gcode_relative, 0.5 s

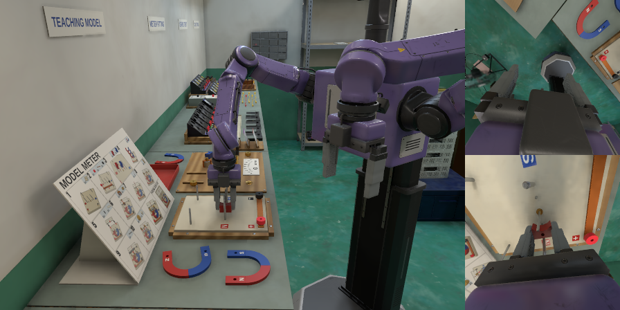R 527 -84 53, 0 1 -100, -85 53 0, 36. L 464 315 277, 0 0 -100, 0 -100 0, 94. Base. Camera 947 730 558, -45 -82 -35, -87 49 -2

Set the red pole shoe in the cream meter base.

T1 G91 G1 X0.1 Y-1.6 Z-10.2 A0.0 B0.0 C0.0 S0.4
